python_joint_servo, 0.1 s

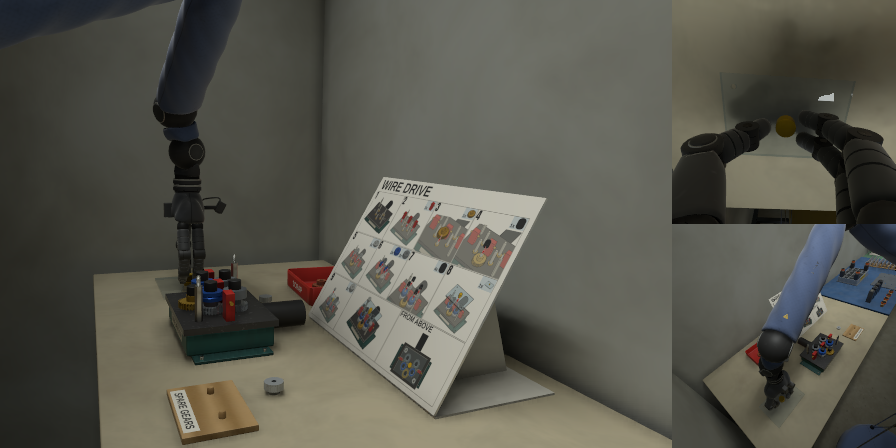R joints 117 -4 -118 108 -54 17 -67, 584 202 37, -1 0 -100, -5 -100 1, 32, tips 0 -28 176, 15 27 178, -15 27 178. Torso joints 603. Camera 340 -1029 323, 44 89 -14, 90 -44 3
arm.servo_j([2.041, -0.068, -2.067, 1.893, -0.937, 0.293, -1.161])
arm.gripper.move(0.032)
arm.move_thumb(0.000, -0.028, 0.176)
arm.move_index(0.015, 0.027, 0.178)
arm.move_middle(-0.015, 0.027, 0.178)
torso.move(0.603)

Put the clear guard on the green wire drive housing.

arm.servo_j([2.032, -0.071, -2.072, 1.891, -0.934, 0.281, -1.162])
arm.move_index(0.015, 0.026, 0.178)
arm.move_middle(-0.015, 0.026, 0.178)
